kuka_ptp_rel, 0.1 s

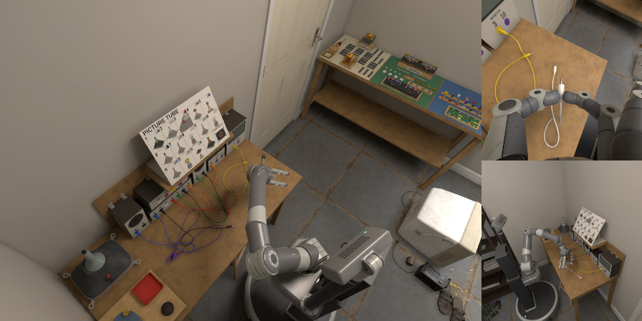R joints -71 51 -109 121 18 57 91, 491 -199 180, 17 -57 -80, -91 -40 8, 4, tips 0 -16 158, 30 126 156, 0 11 161, -30 127 155. Torso joints 532. Camera 117 593 1460, 33 -49 -81, -77 -63 7

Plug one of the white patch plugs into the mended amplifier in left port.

PTP_REL {A1 -3.03, A2 0.70, A3 -2.55, A4 -0.21, A5 -1.60, A6 2.89, A7 -0.30}
GRIP(0.0)
